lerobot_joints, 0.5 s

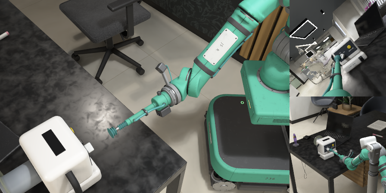R joints -32 10 31 96 153 56 24, 702 456 147, 76 65 0, 56 -65 -51, 40. Torso joints 292. Camera 584 903 863, 3 -63 -78, -100 -4 0
{"j1.pos": -32.0, "j2.pos": 10.4, "j3.pos": 30.8, "j4.pos": 96.3, "j5.pos": 153.3, "j6.pos": 56.4, "j7.pos": 23.8, "grip.pos": 100, "t1.pos": 291.9}

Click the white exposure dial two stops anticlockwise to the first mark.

{"j1.pos": -32.9, "j2.pos": 19.8, "j3.pos": 26.7, "j4.pos": 85.5, "j5.pos": 155.3, "j6.pos": 49.7, "j7.pos": 26.5, "grip.pos": 100, "t1.pos": 291.9}
